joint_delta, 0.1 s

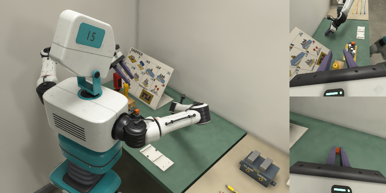R joints 91 35 -124 87 -149 45 98, 678 -246 21, 74 -8 -67, -10 -100 0, 16. L joints 99 49 -91 89 -51 65 -51, 522 102 250, 6 -70 -71, -100 -8 0, 48. Torso joints 402. Base. Camera -569 -616 1068, 71 39 -59, 51 -86 4

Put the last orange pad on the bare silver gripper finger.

R536505485527523509497484 L502500501499501502501500 T498 B500500500
